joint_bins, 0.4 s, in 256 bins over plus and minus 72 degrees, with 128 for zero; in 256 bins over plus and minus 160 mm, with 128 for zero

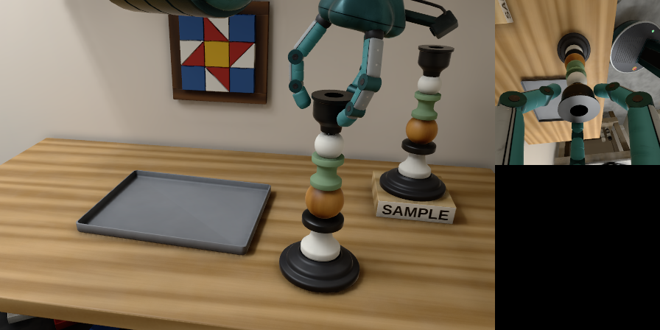R joints 16 57 54 2 -79 -168, 667 -137 1098, -7 20 -98, -90 41 15, 54, tips 0 -35 152, 30 17 152, -31 18 153. Torso joints 792. Base. Camera 129 -210 1249, 87 30 -40, 33 -94 1

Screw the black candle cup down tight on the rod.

128 128 128 128 128 128 53 128 135 127 121 124 126 137 123 126 128 128 128 128
